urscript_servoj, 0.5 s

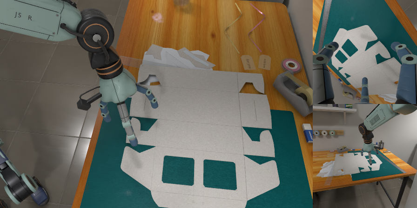R joints -56 38 72 -33 54 -80, 422 497 131, 36 2 -93, -82 49 -31, 136, tips 0 -76 147, 66 38 147, -66 38 146. Torso joints 151. Camera 748 318 720, -45 36 -82, 63 78 0
servoj([-0.9690, 0.6584, 1.2653, -0.5694, 0.9357, -1.3928])
rq_move(10)
set_thumb([0.000, -0.076, 0.147])
set_index([0.066, 0.038, 0.147])
set_middle([-0.066, 0.038, 0.146])
set_torso([0.151])

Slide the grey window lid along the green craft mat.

servoj([-0.8624, 0.7994, 1.0112, -0.2068, 0.7666, -1.1232])
set_middle([-0.066, 0.038, 0.147])
